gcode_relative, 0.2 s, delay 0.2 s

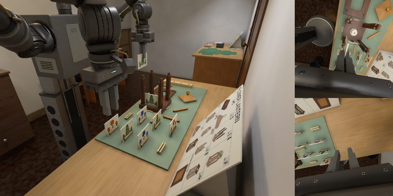R 490 -390 1086, 0 0 -100, -18 -98 0, 22. L 414 92 1116, 0 0 -100, 98 -18 0, 2. Base. Camera 704 -717 1312, -28 84 -46, 95 31 -1

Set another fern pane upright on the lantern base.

T2 G91 G1 X2.0 Y6.7 Z-3.7 A0.0 B0.0 C0.0 S0.0
